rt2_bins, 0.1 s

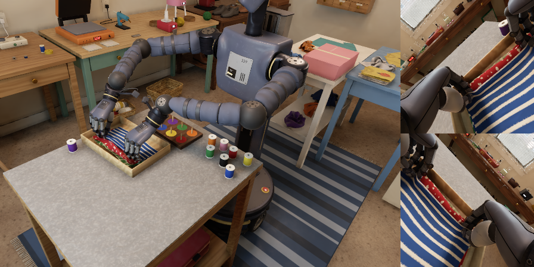R 670 -216 818, 13 5 -99, 93 35 14, 0, tips 15 43 122, 20 57 126, 4 56 125, -12 50 122, -27 52 110. L 656 -37 819, 14 -2 -99, -99 10 -14, 0, tips 16 -45 122, 21 -58 125, 4 -56 124, -13 -52 122, -27 -53 109. Base. Camera 1101 669 1525, -61 -53 -59, -69 72 7

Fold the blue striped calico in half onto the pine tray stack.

0 130 128 127 128 128 127 255 128 128 128 128 128 128 128 128 128 128 128 128 128 128 128 130 128 128 128 128 127 255 128 128 128 128 128 128 128 128 128 128 128 128 128 128 128 128 128 128
